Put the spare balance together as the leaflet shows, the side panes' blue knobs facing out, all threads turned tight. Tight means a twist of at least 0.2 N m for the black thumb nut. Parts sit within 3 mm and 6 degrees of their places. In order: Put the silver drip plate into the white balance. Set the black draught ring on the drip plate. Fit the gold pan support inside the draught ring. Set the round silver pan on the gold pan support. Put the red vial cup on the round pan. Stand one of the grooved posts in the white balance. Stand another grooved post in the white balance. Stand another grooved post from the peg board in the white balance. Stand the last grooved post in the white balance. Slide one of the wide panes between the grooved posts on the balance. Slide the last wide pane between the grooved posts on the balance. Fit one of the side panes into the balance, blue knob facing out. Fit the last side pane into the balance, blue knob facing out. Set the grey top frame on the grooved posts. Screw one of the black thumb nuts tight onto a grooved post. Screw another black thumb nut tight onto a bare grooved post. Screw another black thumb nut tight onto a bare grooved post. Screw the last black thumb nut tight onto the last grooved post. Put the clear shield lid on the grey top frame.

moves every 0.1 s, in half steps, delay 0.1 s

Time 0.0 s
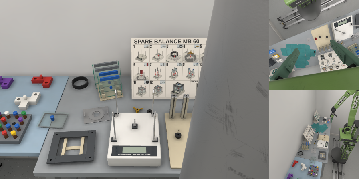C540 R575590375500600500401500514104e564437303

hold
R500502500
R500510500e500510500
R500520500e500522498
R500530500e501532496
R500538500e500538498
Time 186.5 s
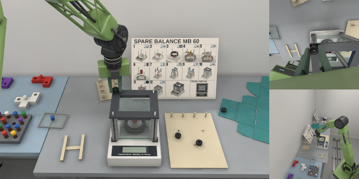C540 R481656430500600500600500503025e436514358

R500500500500554500500
R500500500500522500500
hold
hold
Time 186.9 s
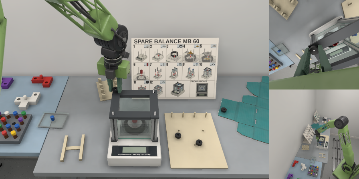C540 R481656430500600500596500471025e436514358

R500500500500484500510
R500500500500466500508
R500500500500444500500
R500500500500426500500
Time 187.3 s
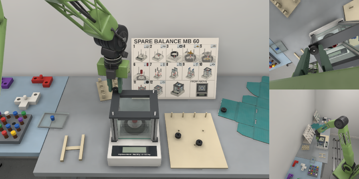C540 R481656430500600500599500487033e436514358

R500500500500418500500
R500500500500418500500
R500500500500418500500
R500500500500434500500
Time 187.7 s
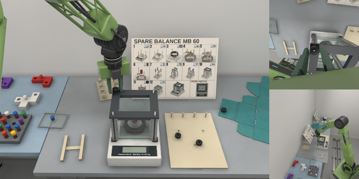C540 R481656430500600500592500539033e436514358

R500500500500458500500
R500500500500470502500
R500500500500472502500
R500500500500472500500
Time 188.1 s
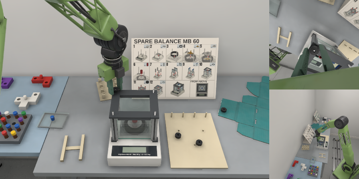C540 R481656430500600500572500570033e436514358

R500500500500474500500
R500500500500474500500
R502500500500468500500
R500500500500450500500
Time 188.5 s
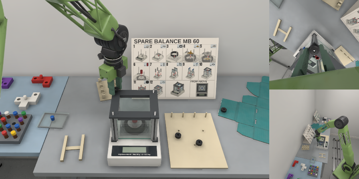C540 R481656430499600500556501583033e436514358

R500500500500430500500
R500500500500430500500
R500500500500448500500
R500500500500464500500
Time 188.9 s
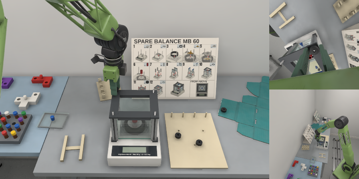C540 R481656430500600500515500599033e436514358

R500500500500472500500
R500500500500474500500
R500500500500474500500
R500500500500472500500
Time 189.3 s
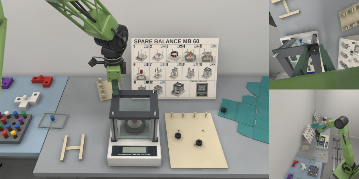C540 R481656430500600500491500600033e436514358

R500500500500472500500
R500500500500458500500
R500500500500436500500
R500500500500422500500
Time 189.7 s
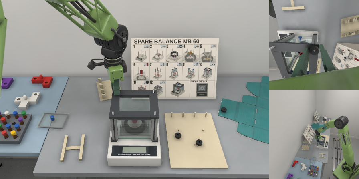C540 R481656430500600500461500592033e436514358

R500500500500418500500
R500500500500416500500
R500500500500426502500
R500500500500450502500
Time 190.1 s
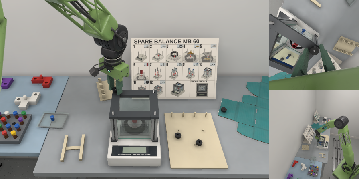C540 R481656430500600500420500560033e436514358

R500500500500466500500
R500500500500472500500
R500500500500472500500
R500500500500472500500
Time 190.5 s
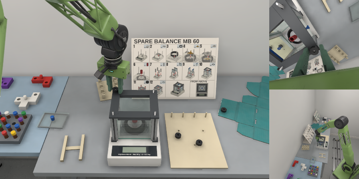C540 R481656430500600499405500532033e436514358

R500500500500474500500
R500500500500474500500
R500500500500458500500
R500500500502436500500
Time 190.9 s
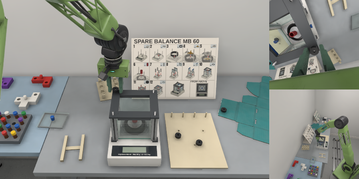C540 R481656430500600499400500509033e436514358

R500500500502426500500
R500500500500440500500
R500500500500460500500
R500500500500470500500
